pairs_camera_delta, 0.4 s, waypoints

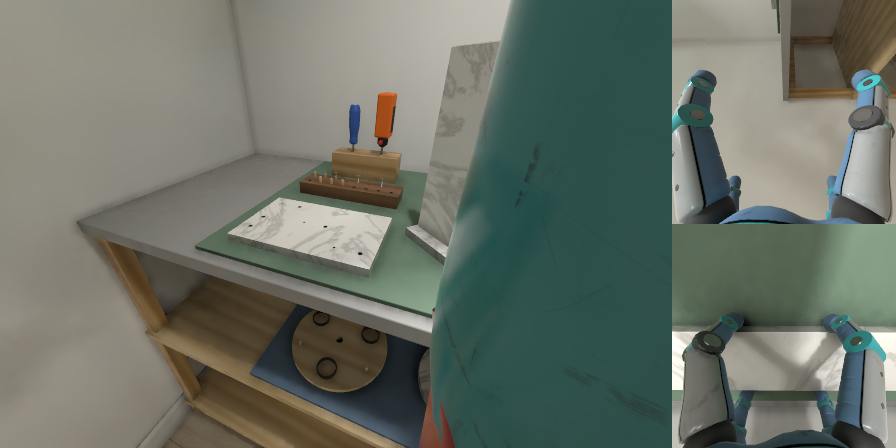R 431 -100 664, 1 86 52, -39 -47 79, 110, tips 0 -63 124, 61 0 123, 0 60 123, -61 0 123. L -328 235 165, -23 -51 83, 68 52 51, 126, tips 0 86 115, 86 0 115, 0 -86 115, -86 0 115. Base. Head -59 30. Camera 269, 0 -87 -50

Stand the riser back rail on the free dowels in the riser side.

R: position x=+0 y=-2 z=-1 grip=-24 thumb thumb_x=+0 thumb_y=+53 thumb_z=-11 index index_x=-70 index_y=+0 index_z=-28 middle middle_x=+0 middle_y=-70 middle_z=-29 ring ring_x=+70 ring_y=+0 ring_z=-28 | L: position x=+0 y=+0 z=+0 thumb thumb_x=+0 thumb_y=+0 thumb_z=+0 index index_x=+0 index_y=+0 index_z=+0 middle middle_x=+0 middle_y=+0 middle_z=+0 ring ring_x=+0 ring_y=+0 ring_z=+0 | base forward=+0 left=+0 turn_left=+0.0
